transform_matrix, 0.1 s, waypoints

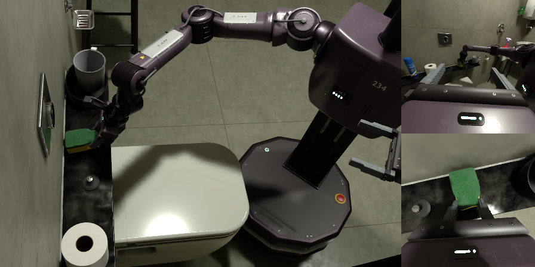R 572 -563 40, 27 -38 -89, -79 -61 1, 46. L 346 66 392, 23 -97 -7, -97 -23 -3, 110. Camera 1065 1 1150, -53 -24 -81, -59 80 14
right matrix: 0.545 -0.793 0.272 0.572 -0.698 -0.609 -0.376 -0.563 0.464 0.015 -0.886 0.040; gripper: 0.046
left matrix: -0.008 -0.974 0.227 0.346 -0.076 -0.226 -0.971 0.066 0.997 -0.025 -0.072 0.392; gripper: 0.110

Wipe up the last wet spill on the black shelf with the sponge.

right matrix: 0.537 -0.800 0.268 0.578 -0.705 -0.600 -0.377 -0.557 0.462 0.014 -0.887 0.027; gripper: 0.045
left matrix: -0.009 -0.974 0.227 0.346 -0.075 -0.225 -0.971 0.066 0.997 -0.026 -0.071 0.392
